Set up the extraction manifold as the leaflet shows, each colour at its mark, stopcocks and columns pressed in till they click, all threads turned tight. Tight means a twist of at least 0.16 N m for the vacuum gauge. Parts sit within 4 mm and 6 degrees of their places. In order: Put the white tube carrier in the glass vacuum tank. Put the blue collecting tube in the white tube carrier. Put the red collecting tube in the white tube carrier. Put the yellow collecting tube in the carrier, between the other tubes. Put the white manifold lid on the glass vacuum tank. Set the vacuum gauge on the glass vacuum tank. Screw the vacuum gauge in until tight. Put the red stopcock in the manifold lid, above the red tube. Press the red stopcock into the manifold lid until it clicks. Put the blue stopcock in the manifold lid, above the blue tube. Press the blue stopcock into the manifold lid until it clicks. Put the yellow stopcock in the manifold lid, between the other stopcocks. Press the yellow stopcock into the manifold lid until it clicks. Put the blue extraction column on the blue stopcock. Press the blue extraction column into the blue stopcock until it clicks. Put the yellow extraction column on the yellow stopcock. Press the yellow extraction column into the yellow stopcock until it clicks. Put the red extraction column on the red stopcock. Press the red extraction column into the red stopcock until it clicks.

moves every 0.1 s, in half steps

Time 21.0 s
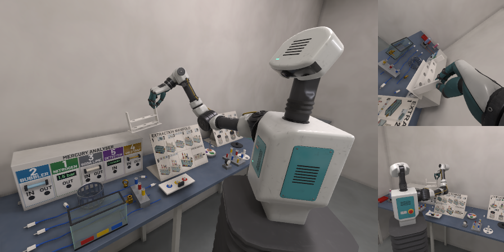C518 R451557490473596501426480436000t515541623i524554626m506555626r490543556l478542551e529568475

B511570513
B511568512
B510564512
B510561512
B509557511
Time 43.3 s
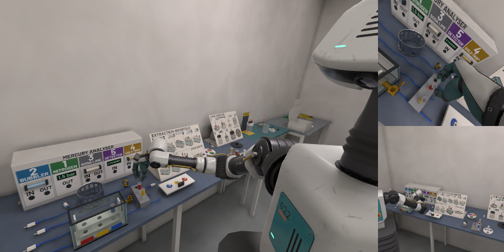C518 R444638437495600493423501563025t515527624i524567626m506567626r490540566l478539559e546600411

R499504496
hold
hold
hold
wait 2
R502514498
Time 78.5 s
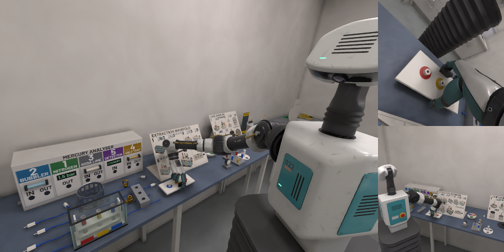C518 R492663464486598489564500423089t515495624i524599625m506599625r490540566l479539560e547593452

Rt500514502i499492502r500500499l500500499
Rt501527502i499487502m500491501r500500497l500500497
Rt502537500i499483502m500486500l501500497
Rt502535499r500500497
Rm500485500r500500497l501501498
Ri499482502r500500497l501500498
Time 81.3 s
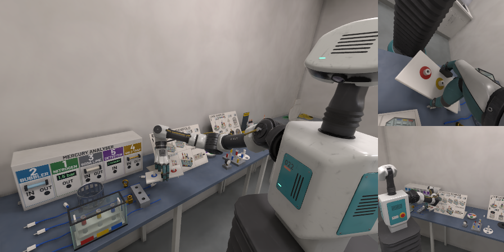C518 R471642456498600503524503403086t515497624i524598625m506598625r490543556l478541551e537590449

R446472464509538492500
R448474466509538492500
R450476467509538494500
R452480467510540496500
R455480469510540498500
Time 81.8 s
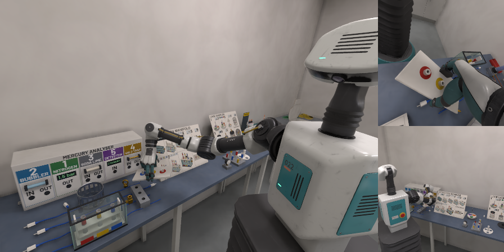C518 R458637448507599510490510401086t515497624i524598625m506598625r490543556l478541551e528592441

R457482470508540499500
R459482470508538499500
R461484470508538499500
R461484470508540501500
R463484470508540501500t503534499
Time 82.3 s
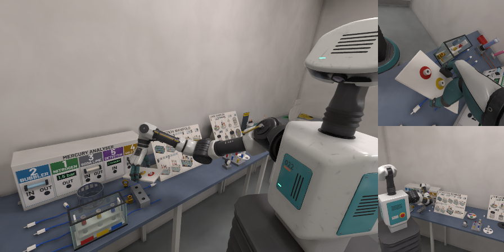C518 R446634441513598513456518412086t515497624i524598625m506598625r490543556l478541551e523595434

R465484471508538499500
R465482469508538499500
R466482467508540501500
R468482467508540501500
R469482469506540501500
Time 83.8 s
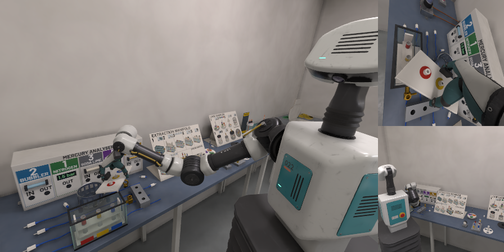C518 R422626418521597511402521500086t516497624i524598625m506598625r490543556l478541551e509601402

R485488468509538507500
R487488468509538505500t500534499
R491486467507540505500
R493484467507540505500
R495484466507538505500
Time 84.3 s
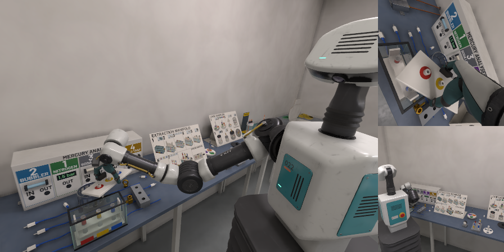C518 R418623410520597510408515536086t515497624i524598625m506598625r490543556l478541551e506599389

R495482466507538507500
R497482466507538507500
R501484465509538507500
R501486465509538509500
R501492465509538509500
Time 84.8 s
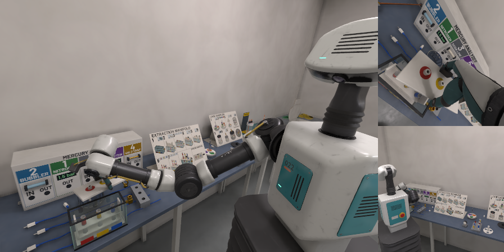C518 R417621402517598510425506566086t515497624i524598625m506598625r490543556l478541551e503595378

R502510471508532509500
R502528477507524507500
R504538485505514503500
R503534493
R504518497
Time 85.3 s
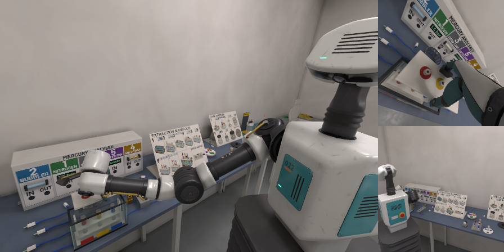C518 R416628397515598512439500579086t515497624i524598625m506598625r490543556l478541551e504595373

hold
R504494497
hold
Rt503534499
hold
hold
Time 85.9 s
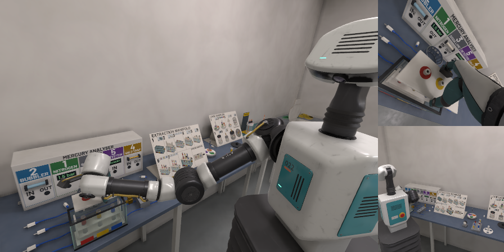C518 R416629397515598512439500579086t516497624i524598625m506598625r490543556l478541551e504595373

R496496472503500506500
R490502449504500510500
R492514449503500508500
R496522474
R501524492
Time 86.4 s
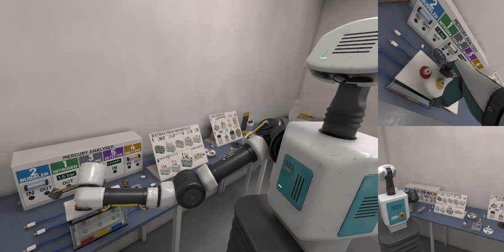C518 R414633389510598514439495579086t516497624i524598625m506598625r490543556l478541551e505594368

R504518499t500534499
R506508501
R508500499
R510498496
R508500497500500498500
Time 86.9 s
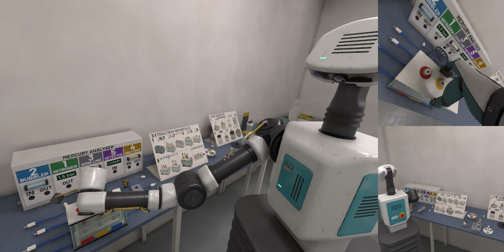C518 R415636389510599514439495579086t515497624i524598625m506598625r490543556l478541551e506596368

R502502498497500496500
R500504500497500494500
R502502500497500496500
hold
hold
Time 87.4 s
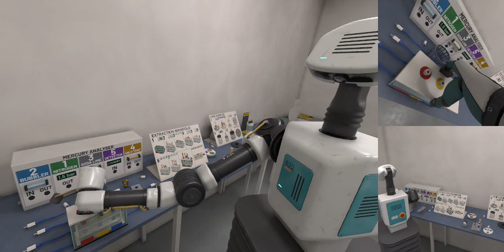C518 R415637389514598511439499579086t514497624i524598625m506598625r490543556l478541551e504594369

hold
Rt503534499m499485499
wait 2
Rt502517501i499491501m500492500
Rt499500500i500499500m500500501
Rt500498500i500502500m500502500
Rt500496500i500504500m500504500
Rt501492499i500506499m500507500r500499502l500499501
Ri500505499r500500504l500499504
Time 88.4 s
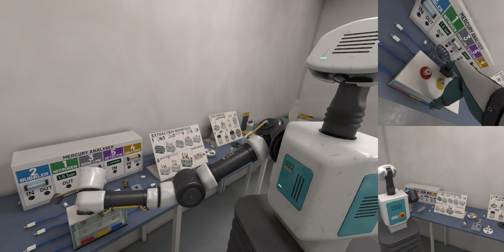C518 R415638389514598512439499579096t514491624i524604624m506604626r490543556l478541551e504594369

Rt501497499i500503499m500503500r500499503l500499503
Rr500498506l501499505
Ri499500500
R502496498i499499500r500501503l501499504
Rr500500502l500500502
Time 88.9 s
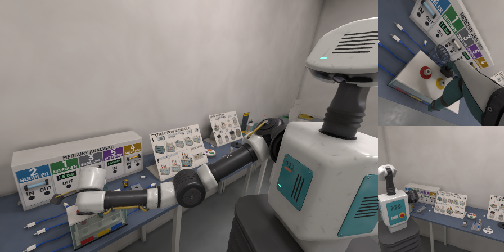C518 R415638389513598512439499579096t515488623i524608623m506606626r490541564l479539558e504594369

Ri500498501r500500502l500500502
Rl500500501
Rr500499501
hold
Ri500497501
hold
Ri500497501
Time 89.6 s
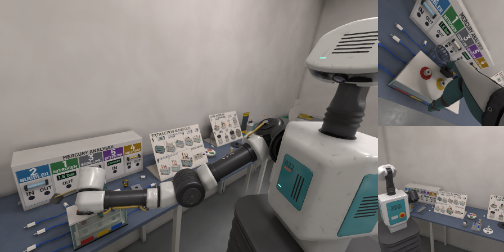C518 R415638389514598512439499579096t515488623i524605624m506606626r490540566l479539560e504594369

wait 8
Ri500497500
Ri500497501
Ri500497501
Ri500496501
Ri500494501
Ri500495501
Ri500496501
Ri500496502
Ri500495502
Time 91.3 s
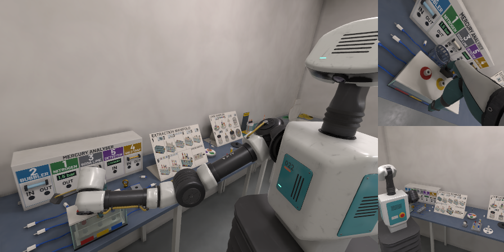C518 R415637389513598512439499579096t515488623i524602625m506606626r490540566l479539560e504594369

Ri500493502
hold
hold
Ri499495501
hold
Ri499496501
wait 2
Ri500497500
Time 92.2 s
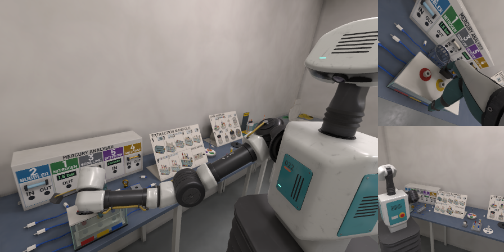C518 R415637389513598512439499579096t515488623i523598626m506606626r490540566l479539560e504594369

Ri500498500
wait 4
Ri500498501
hold
Ri500497501
hold
Ri500498500
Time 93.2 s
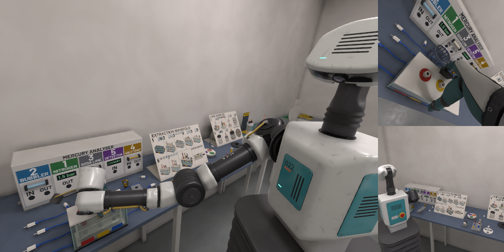C518 R415637389513598512439499579096t515488623i523596627m506606626r490540566l479539560e504594369

Ri500499500
hold
Ri500501500
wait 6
Ri501500500
hold
Ri500501500
hold
hold
hold
Ri500500499
Ri500501499
R502480502t500518502i500502500m500488500
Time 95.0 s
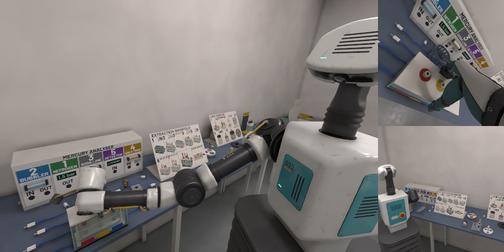C518 R415638389514598512439499579096t515488623i523600626m506606626r490540566l479539560e504594369

R501450506500498500500i500503500
R497434531498496500500t500504501m500489500
R491440570496496503500m500489500
R490458605494494503500t497515502i500495502m500496500r500500499l500500499
R497474622492492501500t497531502i500490502m500495499r500500497l501500497
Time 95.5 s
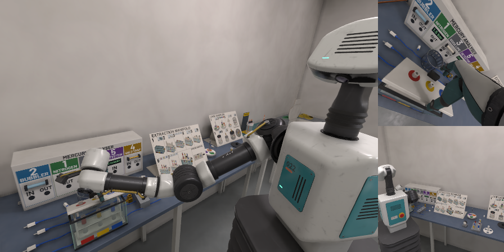C518 R413626400512599509436501577092t518488623i523601626m506589626r490540566l479539559e502593376

R510482624490490500500t498541501i499486503m500492499
R523480620488488500500t499525500i500493502m500495500r500500497l501500497
R536474612488486500500t500516497i500490499m500489499r500500497l500500498
R543468605490484500500t500512496i500486497m500487498r500500497l500500498
R546468600489484498500t499497500i501506497m500491500r500500504l500500504
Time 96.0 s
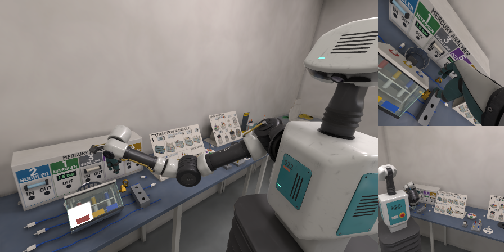C518 R419621430512599500428509569033t516530623i523581627m506576624r490540561l479539555e506597400

R549468602490486500500i501501498
R551466601492486499500i500493499m500498501
R554466599494484499500i500490500
R553464593494484499500i500493500m500500501
R554464585494484499500t501511498m500495499r500501499l500500499
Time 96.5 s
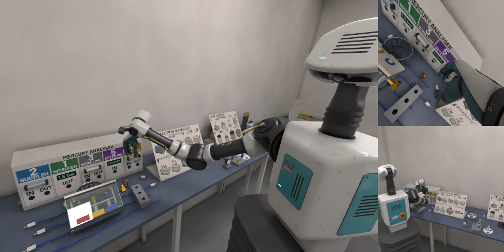C518 R433613458514599494419515556036t515523624i524576626m506572625r490540566l479539560e519593432

R548466569494488499500t500499500i500495500m500499500r500501500l500499500
R536474547496490499500t500506499i500495499m500496499l500500499
R523482527t499494501i500497500m500502501l500500501
R510490511498498500500
hold
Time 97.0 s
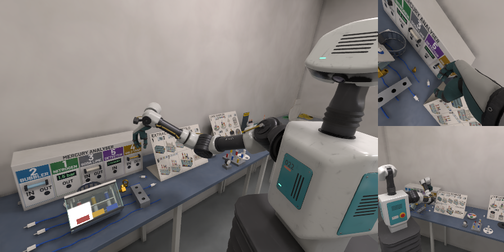C518 R440608468515599492415517551031t515524624i524571625m506570625r490541566l479539560e524589440

Rm500501500
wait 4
R504496497
hold
hold
B500500499
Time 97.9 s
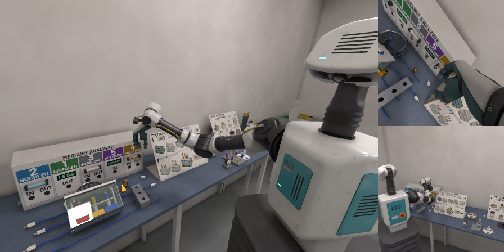C518 R440609468515599492416517551034t515522624i524571626m506571625r490541566l479539560e525589441

B500501494
B499503483
R504496497 B499506470
B498508458
R506494497 B498510448
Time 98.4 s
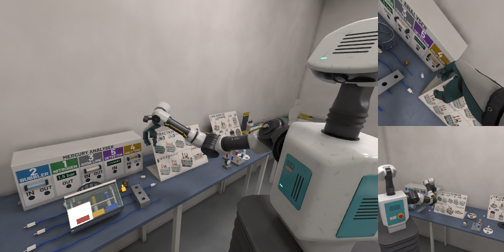C518 R454609479514599491421517559034t515522624i524571626m506571625r490541566l479539560e534589443

B497512439
B497514431
B497514426
B497515423
B497515422
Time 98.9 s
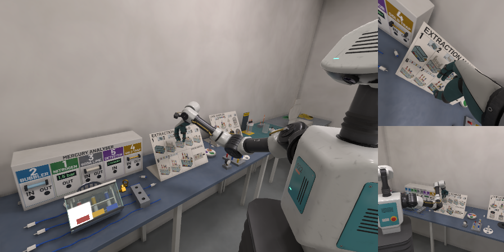C518 R498609501511599487440517578034t515522624i524571626m506571625r490541566l479539560e564589445

B498515424
B498514427
B497513433
B497512439
B498510448
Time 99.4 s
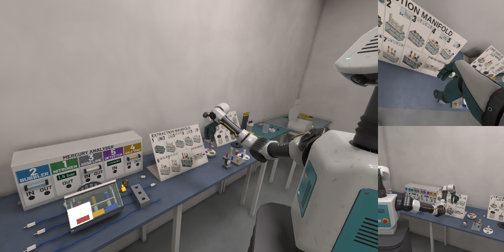C518 R543609511507599485461517591034t515522624i524571626m506571625r490541566l479539560e594589440

B499508458
B499506469
R498498498500500498500 B499503481
hold
hold
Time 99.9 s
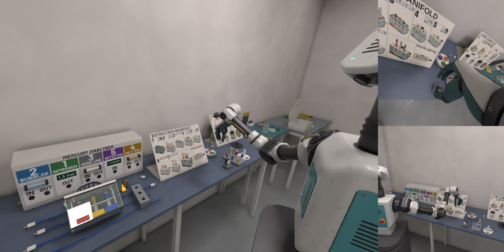C518 R558609511507598484469517593034t515522624i524571626m506571625r490541566l479539560e604589436

hold
hold
hold
hold
hold
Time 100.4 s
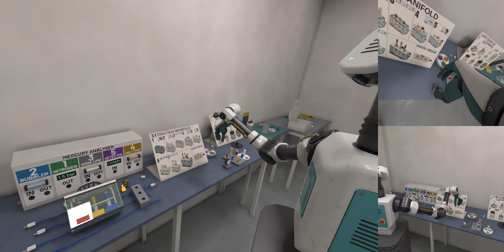C518 R557608511507598484469517593034t515522624i524571626m506571625r490541566l479539560e604589436

hold
R516516510502494502500
R530536524505490503500
R546554535507486505500
R551560538509484507500
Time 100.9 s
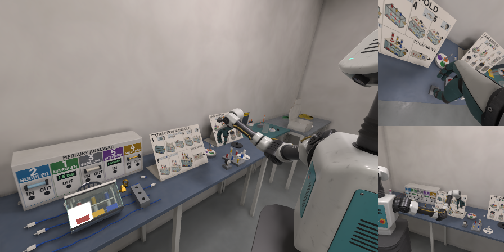C518 R564618517506599488461514591034t515522624i524571626m506571625r490541566l479539560e611589436

R557566538511482506500
R556566534513482506500
R557568527513484508500
R556566521511486508500
R543562513509490507500
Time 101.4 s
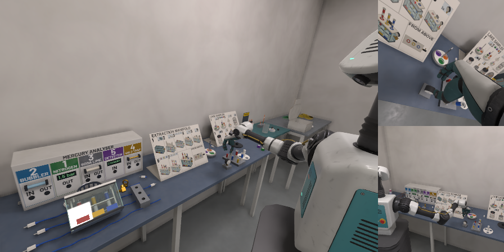C518 R578636526501600498448502585034t515522624i524571626m506571625r490541566l479539560e626587434

R523556504507494503500
R508546499
R499532496
R497516496
hold
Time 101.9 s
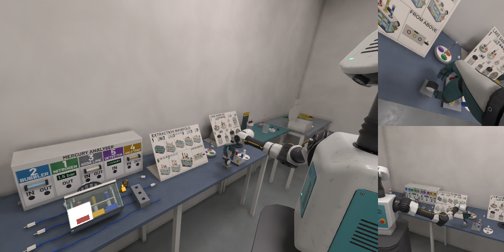C518 R580646527500600500446500584034t515522624i524571626m506571625r490541566l479539560e625591432

hold
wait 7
R499494494
hold
hold
hold
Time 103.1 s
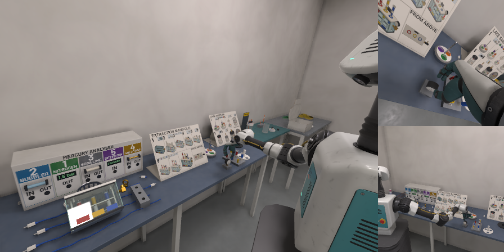C518 R580645526500600500446500584034t515522624i524571626m506571625r490541566l479539560e625591432

R500522498
R499544496500498500500t500505500i500494500m500495500
R499552494
R499536496t500505500i500494500m500495500
R499520496t500505500i500494500m500495500
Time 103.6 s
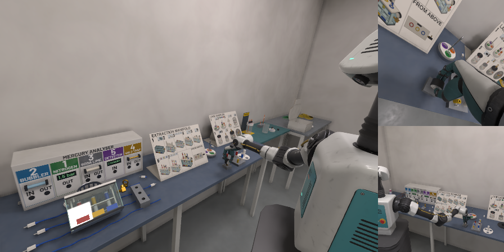C518 R580655526500600500445500584024t515527624i524565626m506566626r490541566l479539560e619595431

Rt500504500i500494500m500495500
Rt500504500i500494500m500494500
Rt500499500i500499500m500497500
Rt501509498i499495498m500497498l500500499
R501496496t502518495i498492497m500494497r500500497l501500497
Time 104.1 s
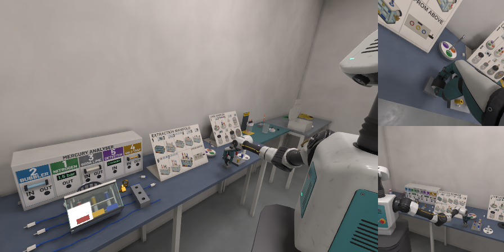C518 R580656527500600500445500584017t515529625i524560626m506561626r490541566l478539560e618595431

Rt503524492i498489496m500491496
Rt502522492m499491496r500500497l501501497
Rt502522492i498488496m499489495r500500497l501500497
R499490496l500500498
R501482496r499500497l500500498
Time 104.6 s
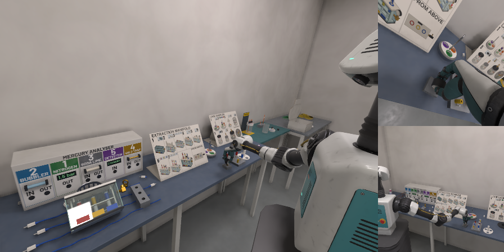C518 R580656527500600500445500584015t515531624i524560626m506561625r491541561l479539555e619595431

R501472496
R501462496r500501497l500501498
R499464496
hold
R499492496r499501498l500501498
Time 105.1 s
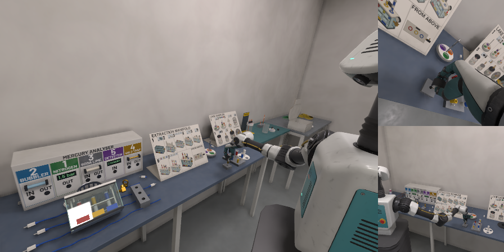C518 R580650527500600500445500584015t515531624i524560626m506561625r490541558l479540553e622593432

hold
hold
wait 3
R499506496
R497518496
R497520496
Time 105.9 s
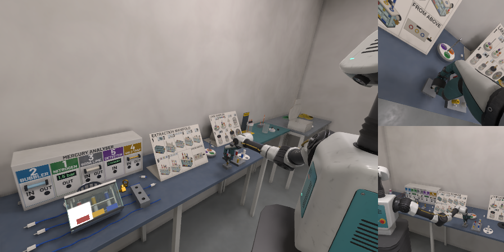C518 R579653527500600500445500584015t515531624i524560626m506561625r490542556l478541551e621594431

R499514496
R499510496
R499508494
R501504496
hold
